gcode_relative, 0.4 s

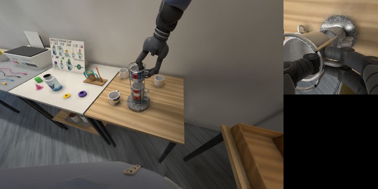R 545 161 1049, -3 30 -95, 6 -95 -30, 0, tips 0 -18 178, 15 -1 168, -15 -1 169. Camera 130 26 1331, 65 25 -72, 35 -94 0

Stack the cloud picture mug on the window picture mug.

G91 G1 X-0.2 Y-0.5 Z-41.2
